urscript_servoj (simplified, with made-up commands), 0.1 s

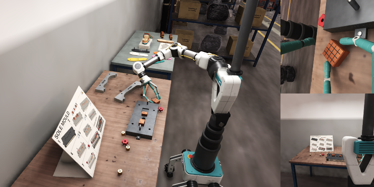R joints 93 55 -112 83 -42 89 -121, 425 -180 37, -58 52 -63, 47 -42 -77, 62, tips 0 -38 199, 32 19 200, -32 19 200. Torso joints 283. Base. Camera 527 1080 900, 2 -84 -55, -100 -6 7
servoj([1.6154, 0.9581, -1.9558, 1.4501, -0.7376, 1.5508, -2.1116])
rq_move(164)
set_thumb([0.000, -0.038, 0.199])
set_index([0.032, 0.019, 0.200])
set_middle([-0.032, 0.019, 0.200])
set_torso([0.283])
set_base([0.000, 0.000, 0.0000])

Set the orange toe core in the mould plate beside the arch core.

servoj([1.6112, 0.9568, -1.9557, 1.4490, -0.7405, 1.5454, -2.1132])
rq_move(163)
set_thumb([0.000, -0.037, 0.199])
set_middle([-0.033, 0.019, 0.200])
set_base([0.000, 0.000, -0.0001])
